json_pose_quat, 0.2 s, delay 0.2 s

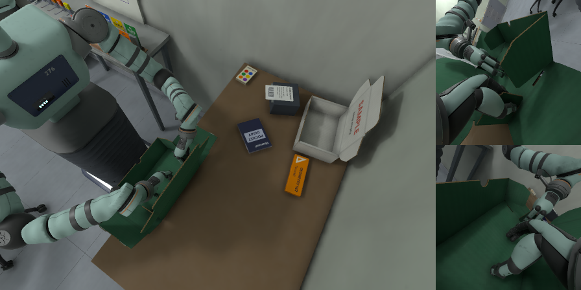R 529 -38 794, 6 1 -100, -1 100 1, 61, tips 11 3 104, 18 76 105, 3 76 105. L 551 94 801, 27 0 -96, -1 100 -1, 0, tips 11 -33 104, 17 -43 105, 1 -42 104. Base. Camera 806 -107 1574, -22 37 -90, 85 53 1
{"right": {"position": [0.529, -0.038, 0.794], "rotation": [0.029, -0.007, 1.000, 0.004], "gripper": 0.061, "thumb": [0.011, 0.003, 0.104], "index": [0.018, 0.076, 0.105], "middle": [0.003, 0.076, 0.105]}, "left": {"position": [0.551, 0.094, 0.801], "rotation": [0.137, -0.004, 0.991, -0.002], "gripper": 0.000, "thumb": [0.011, -0.033, 0.104], "index": [0.017, -0.043, 0.105], "middle": [0.001, -0.042, 0.104]}, "base": [0.000, 0.000, 0.000]}

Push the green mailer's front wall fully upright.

{"right": {"position": [0.526, -0.039, 0.857], "rotation": [0.025, -0.006, 1.000, 0.014], "gripper": 0.064, "thumb": [0.013, 0.001, 0.105], "index": [0.018, 0.078, 0.105], "middle": [0.003, 0.078, 0.105]}, "left": {"position": [0.551, 0.094, 0.791], "rotation": [0.130, -0.003, 0.992, 0.000], "thumb": [0.017, -0.062, 0.087], "index": [0.016, -0.022, 0.094], "middle": [0.004, -0.033, 0.099]}}
